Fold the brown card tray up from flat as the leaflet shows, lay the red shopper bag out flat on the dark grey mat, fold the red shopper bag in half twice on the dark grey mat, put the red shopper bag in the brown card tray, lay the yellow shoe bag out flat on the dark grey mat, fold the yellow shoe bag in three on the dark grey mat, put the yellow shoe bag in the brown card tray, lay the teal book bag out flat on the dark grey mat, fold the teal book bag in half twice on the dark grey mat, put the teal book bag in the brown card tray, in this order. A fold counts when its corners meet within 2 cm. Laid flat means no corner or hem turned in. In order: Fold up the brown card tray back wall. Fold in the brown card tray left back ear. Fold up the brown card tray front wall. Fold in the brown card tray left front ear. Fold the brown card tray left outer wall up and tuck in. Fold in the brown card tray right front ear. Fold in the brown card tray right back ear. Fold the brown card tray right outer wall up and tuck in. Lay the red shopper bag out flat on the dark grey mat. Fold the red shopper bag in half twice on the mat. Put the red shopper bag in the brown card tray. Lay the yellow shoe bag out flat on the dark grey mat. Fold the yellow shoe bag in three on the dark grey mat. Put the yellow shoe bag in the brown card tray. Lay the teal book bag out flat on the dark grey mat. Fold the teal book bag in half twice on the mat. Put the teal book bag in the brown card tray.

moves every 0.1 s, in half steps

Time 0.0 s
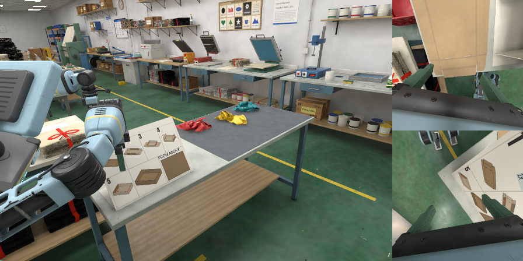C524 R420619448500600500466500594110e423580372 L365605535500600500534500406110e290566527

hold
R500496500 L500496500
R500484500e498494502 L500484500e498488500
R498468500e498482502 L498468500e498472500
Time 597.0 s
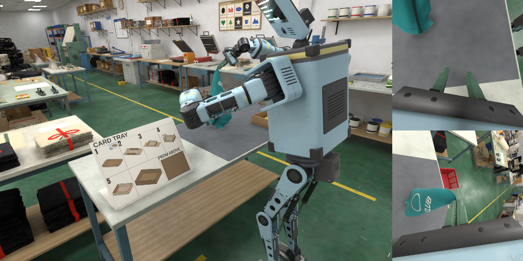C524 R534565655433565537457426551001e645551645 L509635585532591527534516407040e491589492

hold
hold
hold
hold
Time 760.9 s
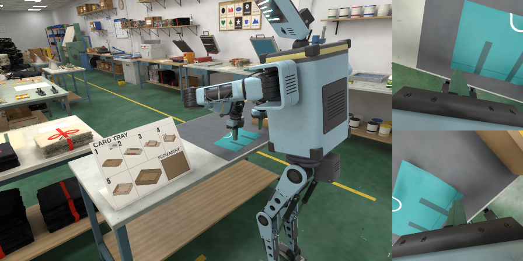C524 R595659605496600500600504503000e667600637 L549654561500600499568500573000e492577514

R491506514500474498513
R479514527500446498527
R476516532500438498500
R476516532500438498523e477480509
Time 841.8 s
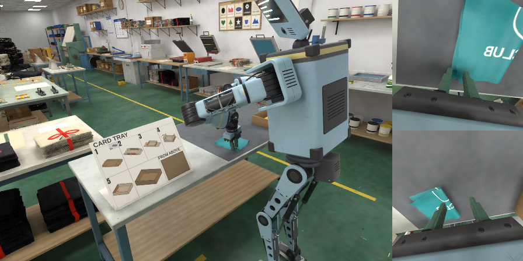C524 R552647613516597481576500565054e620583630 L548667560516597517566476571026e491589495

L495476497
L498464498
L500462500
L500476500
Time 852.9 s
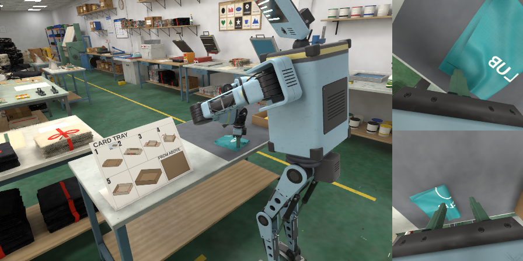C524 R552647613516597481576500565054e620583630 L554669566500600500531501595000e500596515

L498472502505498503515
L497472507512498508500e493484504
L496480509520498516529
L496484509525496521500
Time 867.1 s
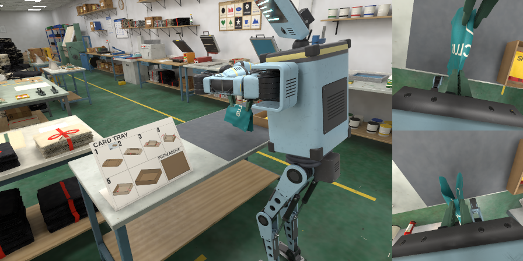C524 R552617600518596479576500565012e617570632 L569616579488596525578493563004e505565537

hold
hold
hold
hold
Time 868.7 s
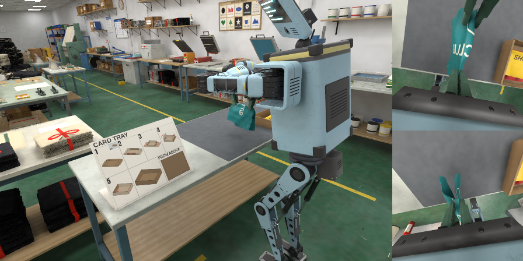C524 R558617605518596479576500565012e623570637 L575616584488596525578494563004e510565542

B499475500
B500472500
R500500500 B500469500
B500466500
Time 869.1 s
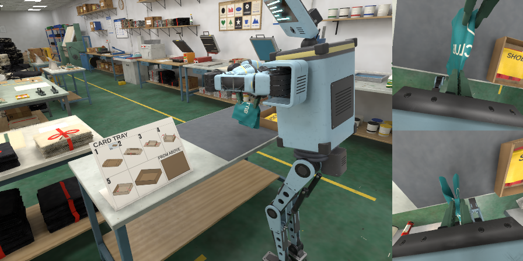C524 R567617613518596479576500565012e632570644 L585616592488596525578494563004e520565550

B499465500
B499464501
B499463501
B500462500
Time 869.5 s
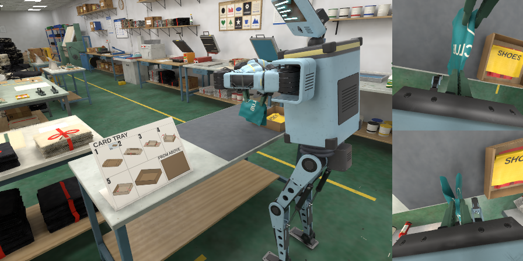C524 R579617622518596479576500565012e644570654 L597616602488596525578494563004e532565560

B500462500
B500462500
B499463500
B499464500
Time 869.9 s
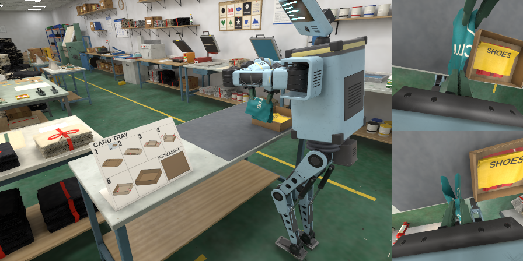C524 R592617633518596479576500565012e657570665 L610616613488596525578494563004e545565570

B500465500
B500467500
B500469500
B499471500
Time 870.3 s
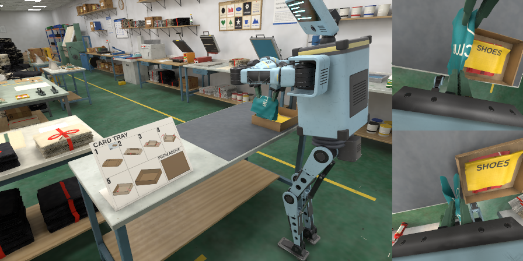C524 R604617643518596479576500565012e669570674 L622616622487596525578494563004e557565580

B499474500
B500477500
B500481500
B500484500
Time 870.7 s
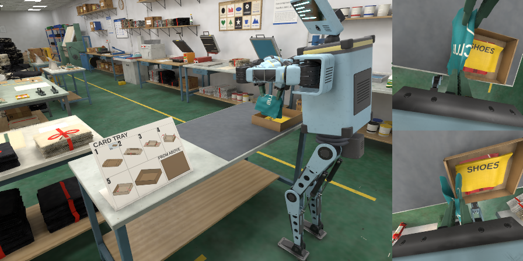C524 R612617649518596479576500565012e677570681 L630616629487596525578494563004e565565586

B500487500
B500491500
B500495500
hold
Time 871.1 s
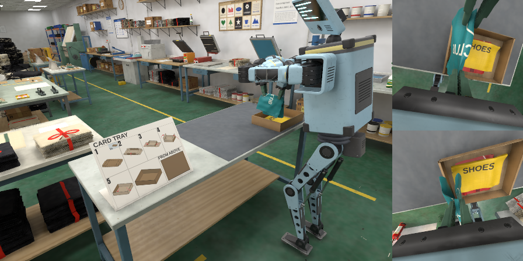C524 R615617652518596479576500565012e680570683 L633616631487596525578494563004e568565589

hold
hold
hold
hold
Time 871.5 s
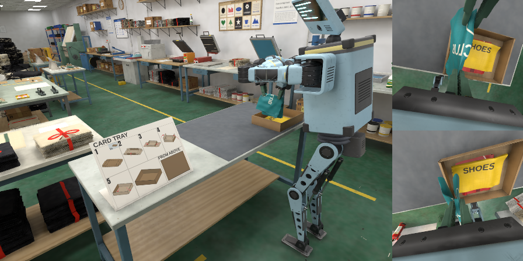C524 R615617652518596479576500565012e680570683 L633616631488596525578494563004e568565589

hold
hold
hold
hold
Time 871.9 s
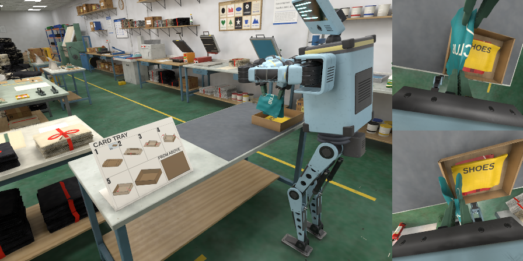C524 R615617652518596479576500565012e680570683 L633616631488596525578494563004e568565589

hold
hold
hold
hold
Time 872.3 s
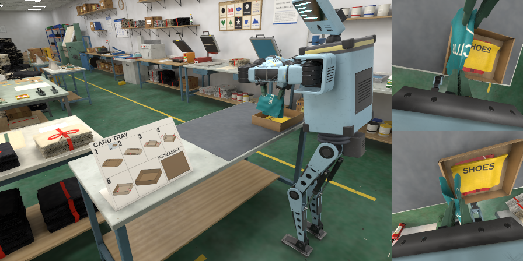C524 R615617652518596479576500565012e680570683 L633616631487596525578494563004e568565589

hold
hold
hold
hold
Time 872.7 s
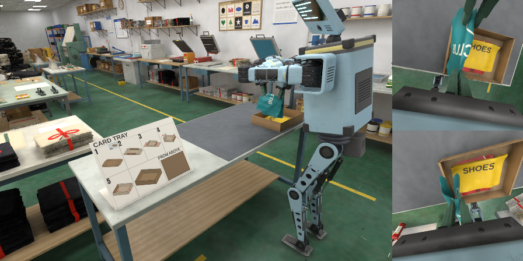C524 R615617652518596479576500565012e680570683 L633616631487596525578494563004e568565589

hold
hold
hold
R500504500 L500504500
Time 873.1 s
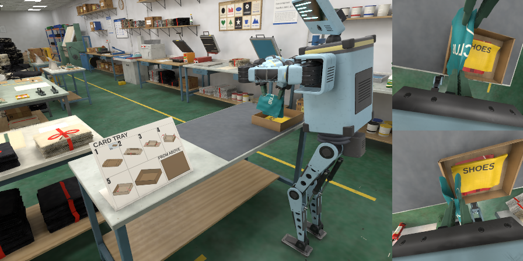C524 R615617652518596479576500565012e680570683 L633616631487596525578494563004e568565589

R499530506 L501530506
R501558514 L502556512
R508568519 L508564517
R515560525 L515558523502500500500
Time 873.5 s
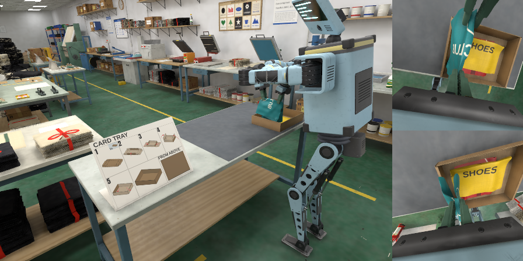C524 R615625654518596479576500565012e681575683 L633624633487596525577494563004e569571590

R527552531 L527550529
R538544535 L538544533
R545540538 L545542538
R545540540 L547540539
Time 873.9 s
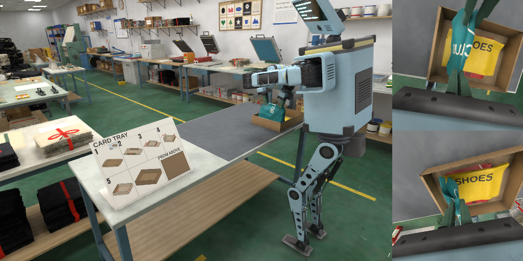C524 R623637662518596479576500565012e690580687 L641637641487596525577494563004e577577596

R545540540 L547538539
R545540538 L545540538
R545542538 L542540536
R540544537 L542542534
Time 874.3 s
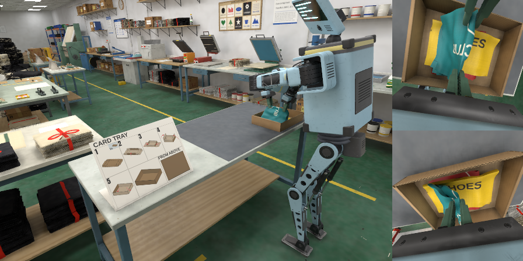C524 R633647670518596479576500565012e700583691 L651646649487596525577494563004e589583603

R538544533 L539544531
R533544530 L534544528
R530544524 L530544524
R525544521 L525542521
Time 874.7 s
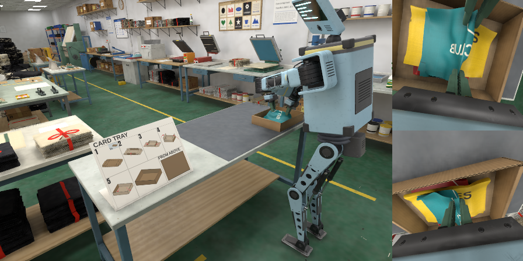C524 R641656677518596479576500565012e707587692 L658655656487596525577494563004e599588606

R517540515 L517540515
R510532508 L510532508
R503518504 L504518501
hold
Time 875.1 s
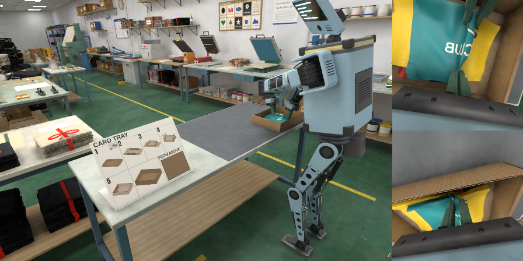C524 R643663679518596479576500565012e708590691 L661662658487596525577494563004e603591607

L500500500
hold
hold
hold
hold
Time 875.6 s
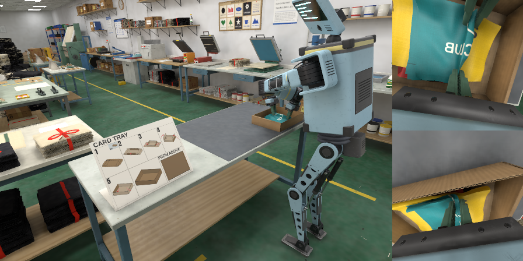C524 R643663679518596479576500565012e708590691 L661662658488596526577493563004e603591607

R500500500500500500510 L500500500500500500506
hold
hold
R500500500500500500490
